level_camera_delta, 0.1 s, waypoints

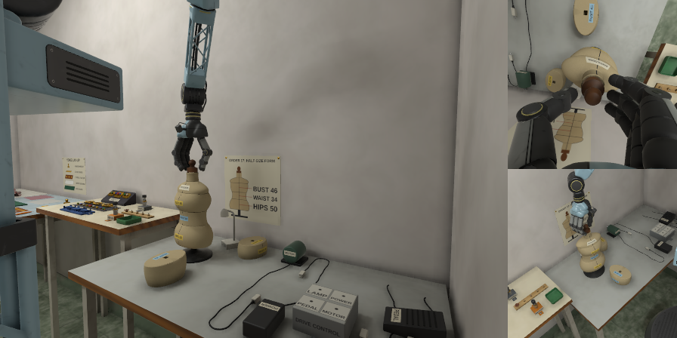R -239 50 1063, 0 100 -1, -91 0 42, 52, tips 0 -39 176, 30 36 178, 0 37 178, -30 36 178. Camera 415, 0 6 100, 100 0 0

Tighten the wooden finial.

R493500501500431500501t500500500i500500500m500500500r500500500
